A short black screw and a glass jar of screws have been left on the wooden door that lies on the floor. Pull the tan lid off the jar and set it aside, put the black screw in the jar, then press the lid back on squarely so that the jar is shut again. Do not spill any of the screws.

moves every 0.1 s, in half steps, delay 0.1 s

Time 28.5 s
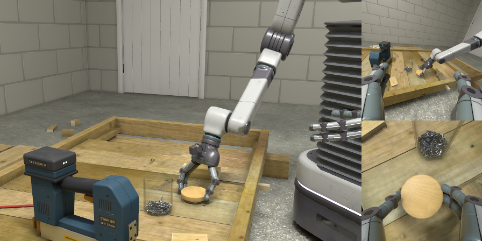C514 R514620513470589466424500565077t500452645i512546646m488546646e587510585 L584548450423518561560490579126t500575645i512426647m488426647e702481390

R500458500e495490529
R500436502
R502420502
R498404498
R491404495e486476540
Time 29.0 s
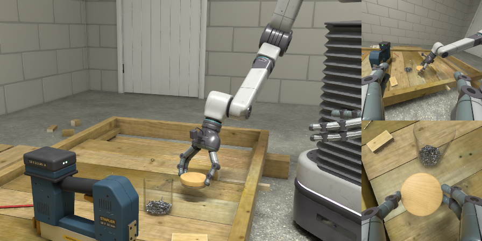C514 R514606513470589466424500565076t500452645i512546646m488545646e587507594 L584548450423518561560490579126t500575645i512426647m488426647e702481390

R466420483e465484515
R443438471
R430466464
R433488466
R445496471
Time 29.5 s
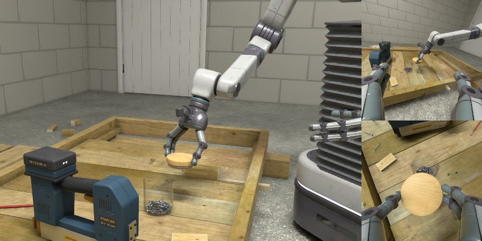C514 R501590507470589466424500565076t500452645i512546646m488545646e579504596 L584548450423518561560490579126t500575645i512426647m488426647e702481390

R464498481
R481498492
hold
hold
hold
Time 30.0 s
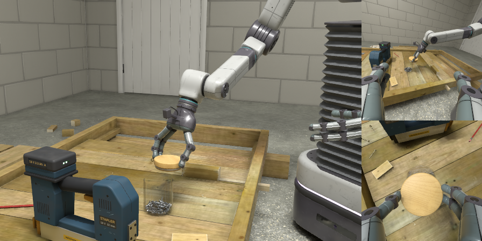C514 R494590503470589466424500565076t500452645i512546646m488545646e574505589 L584548450423518561560490579126t500575645i512426647m488426647e702481390

hold
hold
hold
R491500489502500498500
R482502476504500498500
